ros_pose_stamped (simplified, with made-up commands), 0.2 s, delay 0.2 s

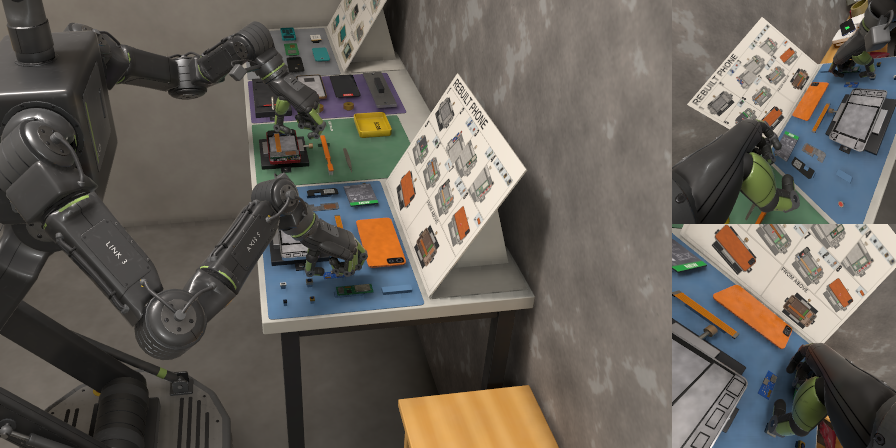R 506 -133 14, 1 1 -100, 100 2 1, 26, tips 16 19 107, 16 76 108, 6 43 75, -10 40 66, -22 39 59. L 468 172 153, 1 0 -100, -86 50 -1, 25, tips 16 -19 106, 16 -75 107, 6 -44 74, -10 -40 66, -22 -39 60. Base. Camera 372 -1207 868, 10 82 -56, 99 -13 -1
right_pose: {position: {x: 0.5057, y: -0.1326, z: 0.0142}, orientation: {x: 0.701, y: 0.714, z: 0.005, w: 0.000}}
right_gripper: {position: 0.0259}
right_thumb: {thumb_x: 0.0158, thumb_y: 0.0186, thumb_z: 0.1067}
right_index: {index_x: 0.0165, index_y: 0.0756, index_z: 0.1080}
right_middle: {middle_x: 0.0060, middle_y: 0.0433, middle_z: 0.0745}
right_ring: {ring_x: -0.0101, ring_y: 0.0399, ring_z: 0.0662}
right_little: {little_x: -0.0216, little_y: 0.0392, little_z: 0.0595}
left_pose: {position: {x: 0.4682, y: 0.1719, z: 0.1533}, orientation: {x: -0.499, y: 0.867, z: -0.002, w: 0.002}}
left_gripper: {position: 0.0247}
left_thumb: {thumb_x: 0.0160, thumb_y: -0.0195, thumb_z: 0.1063}
left_index: {index_x: 0.0164, index_y: -0.0746, index_z: 0.1072}
left_middle: {middle_x: 0.0060, middle_y: -0.0438, middle_z: 0.0744}
left_ring: {ring_x: -0.0095, ring_y: -0.0403, ring_z: 0.0661}
left_little: {little_x: -0.0216, little_y: -0.0391, little_z: 0.0600}
base: {forward: 0.0000, left: 0.0000, turn_left: 0.000}

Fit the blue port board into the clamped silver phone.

right_pose: {position: {x: 0.5051, y: -0.1137, z: -0.0038}, orientation: {x: 0.699, y: 0.715, z: 0.006, w: 0.006}}
right_gripper: {position: 0.0260}
right_thumb: {thumb_x: 0.0158, thumb_y: 0.0184, thumb_z: 0.1067}
right_index: {index_x: 0.0156, index_y: 0.0755, index_z: 0.1080}
right_middle: {middle_x: 0.0060, middle_y: 0.0437, middle_z: 0.0748}
right_ring: {ring_x: -0.0098, ring_y: 0.0400, ring_z: 0.0656}
right_little: {little_x: -0.0214, little_y: 0.0392, little_z: 0.0595}
left_pose: {position: {x: 0.4684, y: 0.1723, z: 0.1532}, orientation: {x: -0.499, y: 0.867, z: -0.002, w: 0.002}}
left_gripper: {position: 0.0246}
left_thumb: {thumb_x: 0.0160, thumb_y: -0.0193, thumb_z: 0.1063}
left_index: {index_x: 0.0165, index_y: -0.0747, index_z: 0.1072}
left_middle: {middle_x: 0.0060, middle_y: -0.0438, middle_z: 0.0737}
left_ring: {ring_x: -0.0095, ring_y: -0.0398, ring_z: 0.0654}
left_little: {little_x: -0.0214, little_y: -0.0391, little_z: 0.0600}
base: {forward: -0.0002, left: 0.0002, turn_left: 0.000}
